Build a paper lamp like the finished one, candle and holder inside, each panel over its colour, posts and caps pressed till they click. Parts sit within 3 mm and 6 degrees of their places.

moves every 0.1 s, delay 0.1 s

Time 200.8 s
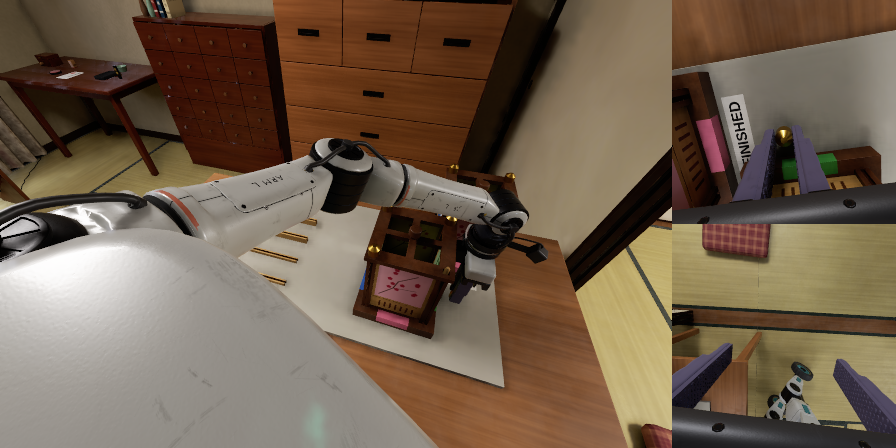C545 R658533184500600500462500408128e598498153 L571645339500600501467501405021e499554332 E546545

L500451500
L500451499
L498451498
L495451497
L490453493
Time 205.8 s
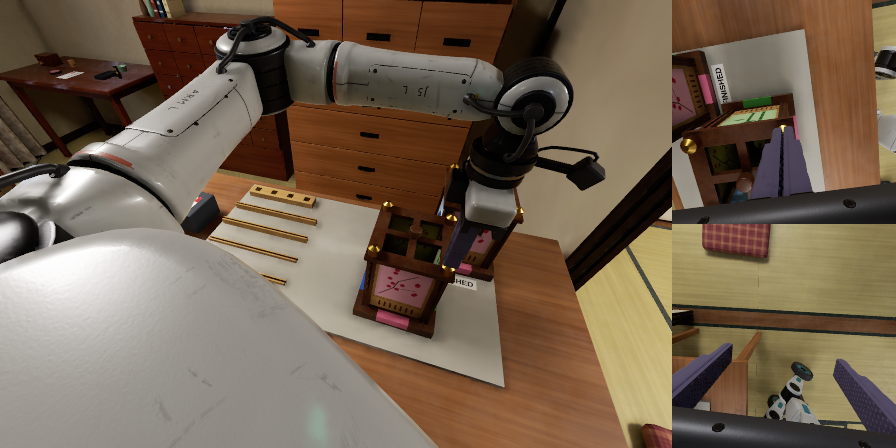C545 R658532184500600500462500408128e598498153 L548593323500600500467500405012e476526345 E546545

hold
hold
L500501500
L500509500
L500517500500500500464
L500513500
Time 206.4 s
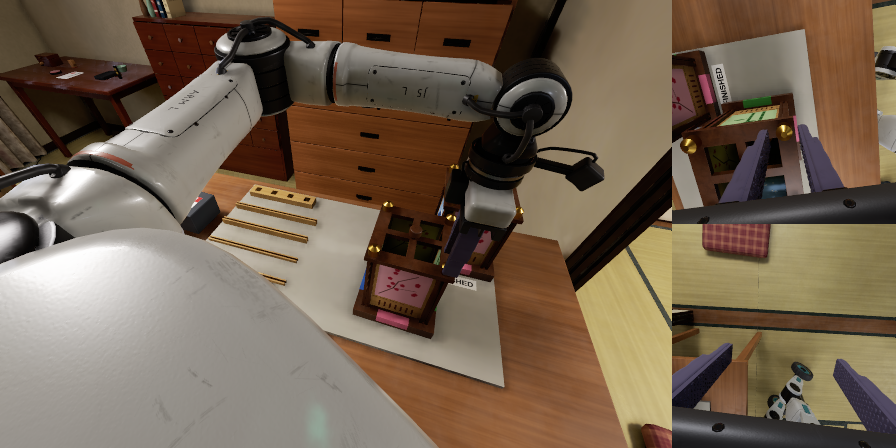C545 R658532184500600500462500408128e598498153 L548594323500600500467500405036e476527345 E546545

L500505500
L500501500
hold
hold
hold
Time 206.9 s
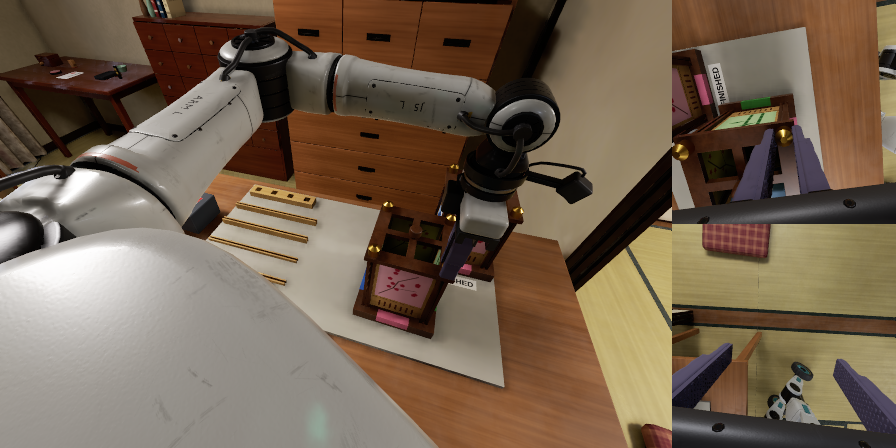C545 R658532184500600500462500408128e598498153 L548598323500600500467500405021e476528345 E546545

hold
L500498500
L500497500
hold
hold
L500497500500500500514
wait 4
L500501500
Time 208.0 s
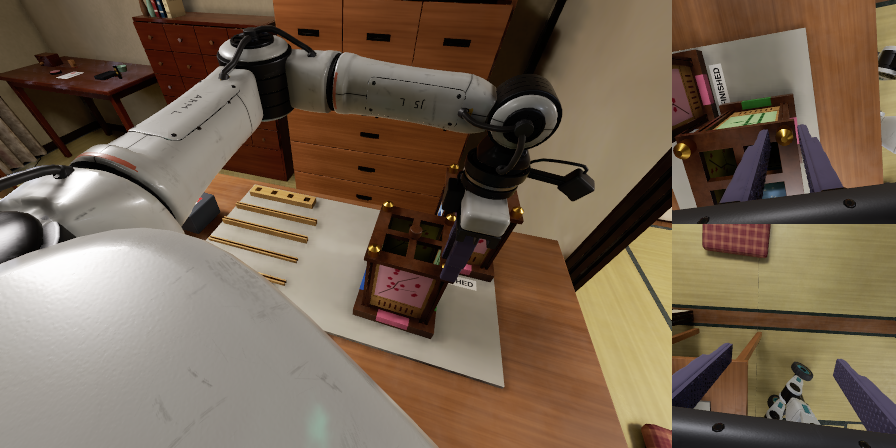C545 R658532184500600500462500408128e598498153 L548597323500600500467500405035e476528345 E546545

L500499500
L499487499
L498474497500500500525
L494465489
L488460479
L484458473e493476497
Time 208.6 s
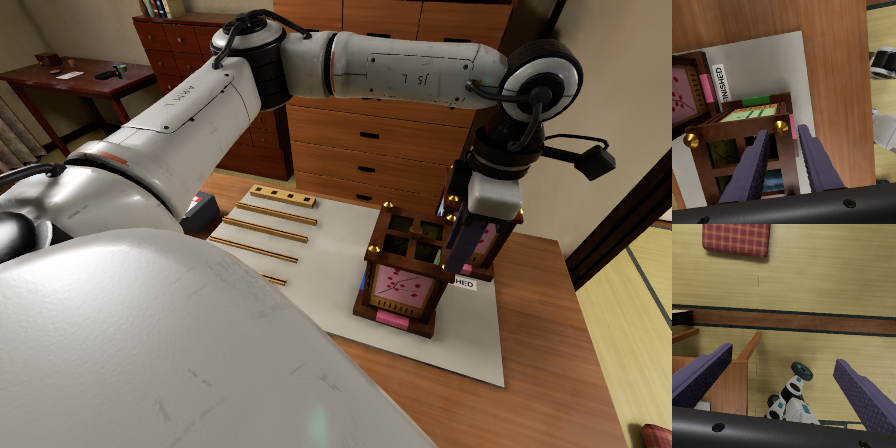C545 R658532184500600500462500408128e598498153 L547587321500600500467500405047e476523345 E546545

L483462472
L487474478
L491487485
L495496493
hold
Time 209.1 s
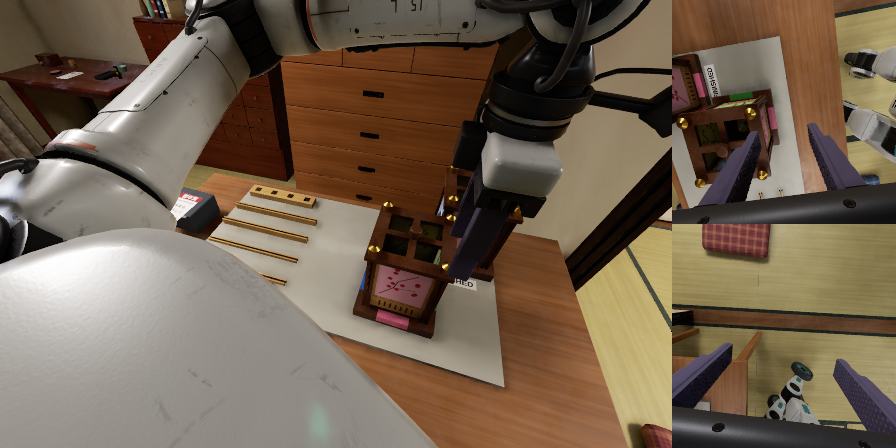C545 R658532184500600500462500408128e598498153 L540570309500600500467501405060e474514343 E546545

hold
hold
hold
hold
hold
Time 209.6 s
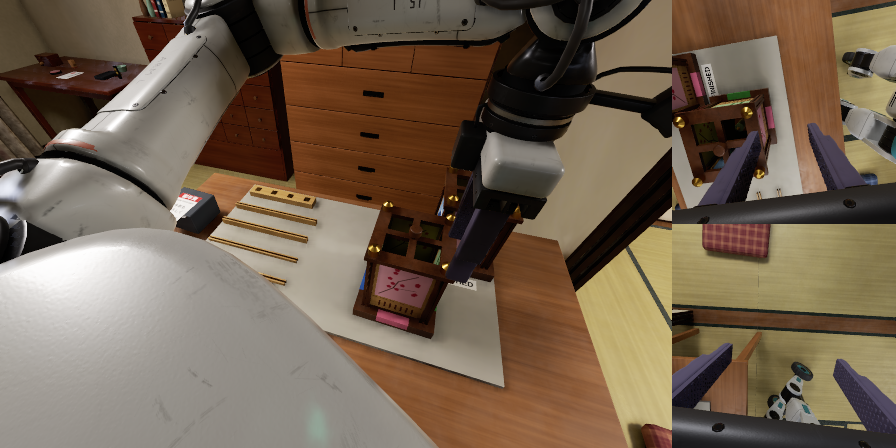C545 R658532184500600500462500408128e598498153 L539570308500600500467500405060e474514343 E546545

hold
hold
hold
hold
hold
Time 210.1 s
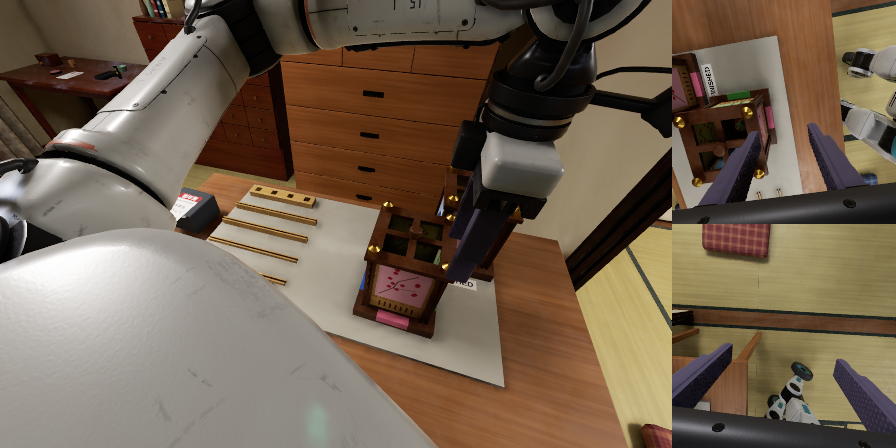C545 R658532184500600500462500408128e598498153 L539570308500600500467500405060e474514343 E546545

done
